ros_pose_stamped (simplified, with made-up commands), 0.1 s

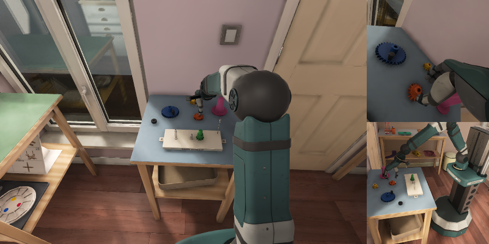R 683 -14 861, 0 0 -100, 100 -4 0, 44, tips 15 17 124, 21 76 125, 4 77 125. Camera 21 161 1436, 71 -10 -70, -14 -99 0
pose: {position: {x: 0.6827, y: -0.0137, z: 0.8615}, orientation: {x: 0.722, y: 0.692, z: -0.001, w: 0.000}}
gripper: {position: 0.0444}
thumb: {thumb_x: 0.0152, thumb_y: 0.0172, thumb_z: 0.1242}
index: {index_x: 0.0208, index_y: 0.0763, index_z: 0.1252}
middle: {middle_x: 0.0036, middle_y: 0.0768, middle_z: 0.1253}

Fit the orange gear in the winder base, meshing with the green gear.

pose: {position: {x: 0.6809, y: -0.0123, z: 0.8504}, orientation: {x: 0.722, y: 0.692, z: 0.000, w: 0.000}}
gripper: {position: 0.0359}
thumb: {thumb_x: 0.0152, thumb_y: 0.0212, thumb_z: 0.1242}
index: {index_x: 0.0208, index_y: 0.0713, index_z: 0.1252}
middle: {middle_x: 0.0036, middle_y: 0.0718, middle_z: 0.1253}
